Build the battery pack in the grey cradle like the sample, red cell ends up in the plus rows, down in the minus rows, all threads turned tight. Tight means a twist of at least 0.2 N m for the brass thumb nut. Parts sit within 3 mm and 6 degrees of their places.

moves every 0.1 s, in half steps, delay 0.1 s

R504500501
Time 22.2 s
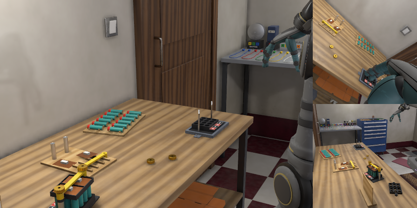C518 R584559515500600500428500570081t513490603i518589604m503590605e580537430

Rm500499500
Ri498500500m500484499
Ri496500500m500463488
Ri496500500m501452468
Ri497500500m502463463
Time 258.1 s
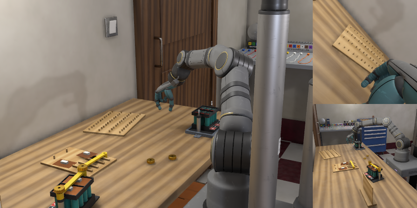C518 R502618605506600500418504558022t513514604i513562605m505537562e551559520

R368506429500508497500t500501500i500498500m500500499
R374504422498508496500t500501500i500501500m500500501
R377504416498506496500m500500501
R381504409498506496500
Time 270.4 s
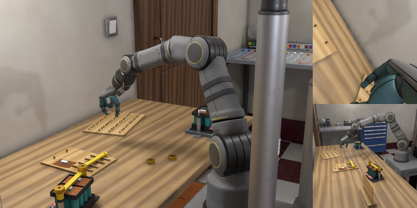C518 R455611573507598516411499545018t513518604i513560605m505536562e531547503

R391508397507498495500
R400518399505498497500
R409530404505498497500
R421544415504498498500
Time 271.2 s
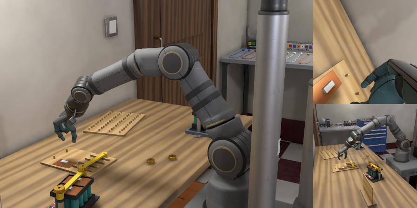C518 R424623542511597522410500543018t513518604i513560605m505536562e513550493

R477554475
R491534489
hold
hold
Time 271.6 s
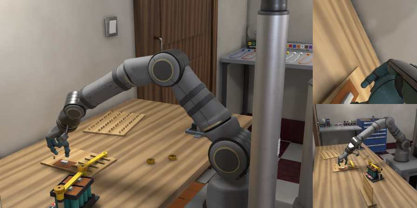C518 R420631537511597523410500543018t513518604i513560605m505536562e507553491

hold
hold
hold
R503500503
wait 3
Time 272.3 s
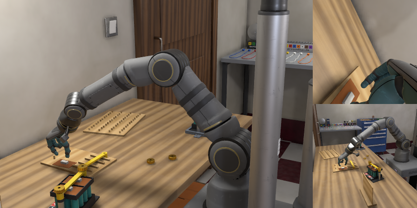C518 R421631537511597523410500543018t513518604i513560605m505536562e507553491

hold
R505514507502504501500
R506528511
R506538511502504501500
R503534508
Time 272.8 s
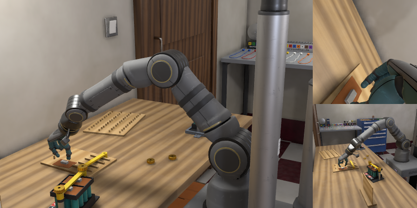C518 R421634538511597524410500544018t513518604i513560605m505536562e506553491

R502522504
R502510501
hold
hold
hold
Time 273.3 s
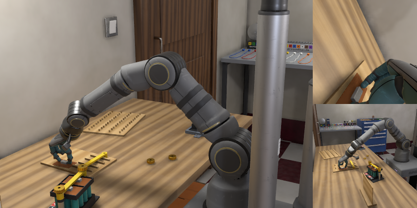C518 R422638538511596524411499545018t512518604i513560605m505536562e504555491

Rt501504500i500496500
hold
Rt501504500i500496500
Rt501505500i500496500
Ri500496500
Rt500505500i500498500
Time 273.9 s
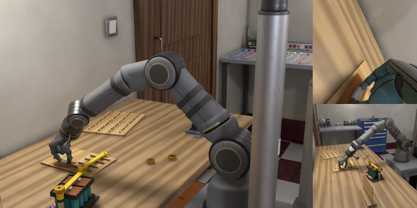C518 R422638538511596524411499545013t512521604i513556605m505536562e504555491

Rt500501500
Rt501505499i501495499m500500499
Rt501508498i501492498m500500497
hold
R502492501t501509498i501491498m500500497
R502476501m500500497
R509448508t501507498i501493498
R525424517t501505499i500496499m500500497
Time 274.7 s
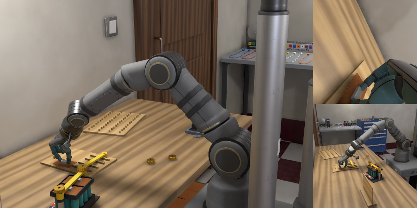C518 R422637538511597524411499545010t512523604i513555605m506536558e505554491

R545402531500502500500t501504499
R559384539m500501499
R571376546m500500501
R583380554498502499500
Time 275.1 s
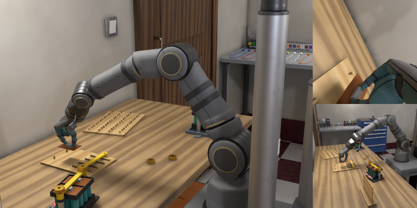C518 R428621543511596524411499545011t513522604i512555605m506537556e514548491

R598402564
R613434575t500506499i501494499
R624464580500502500500t500507498i501493498m500501499
R630482585t500504499i501495499
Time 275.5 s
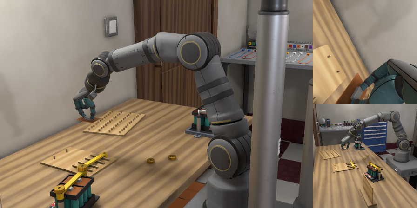C518 R444603553512597523411500546011t513522604i512555605m506536557e527542489

R632492586500504500500
R632496589m500500501
R632500586t500505499
R632500586500502497500
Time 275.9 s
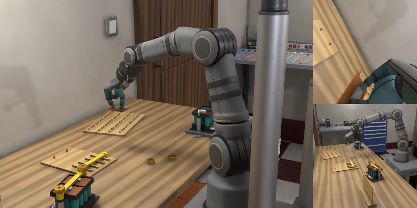C518 R467601568512597523412499548011t513522604i513555605m506537556e535540488

R632500586
R633500588
R633500588500502500500
R632500586500504500500t500506499i501494498
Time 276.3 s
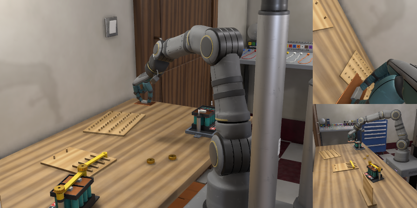C518 R487601581512597523412500548011t512522604i513555605m506537557e540541492

R632502586t500507499i501493498m500500499e538522554
R632502586t501508498i501492498m500500498
R630508585501502498500t501509498
R626514581m500500498
